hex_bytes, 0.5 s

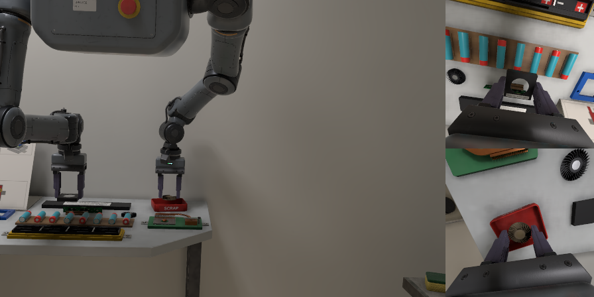R -158 410 1734, 0 100 0, -100 0 -8, 47. L -445 385 1570, 0 100 0, -100 0 -7, 57. Base. Camera 460, 1 14 99, 100 -5 0

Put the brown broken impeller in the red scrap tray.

7FF7FF9368008008008AE8008008008008008007EB800800800
